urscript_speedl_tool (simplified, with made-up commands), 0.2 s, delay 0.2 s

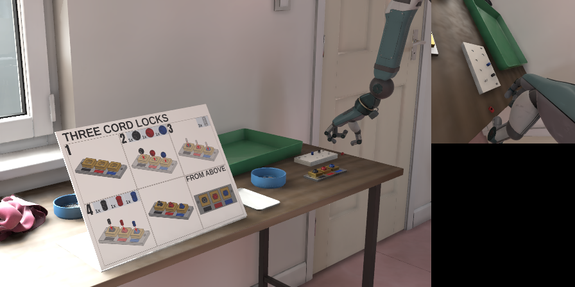R 428 527 1895, 7 99 15, -92 0 40, 30, tips 16 16 108, 16 78 109, 6 43 74. Base. Camera 563, 0 27 96, 100 0 0

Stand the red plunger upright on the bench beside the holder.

speedl(in_tool([0.003, 0.001, 0.013, 0.00, 0.00, 0.00]), a=5)
rq_move(231)
set_thumb([0.001, 0.010, 0.002])
set_index([0.002, -0.016, 0.001])
set_middle([0.000, 0.000, 0.000])
set_base([0.000, 0.000, 0.00])
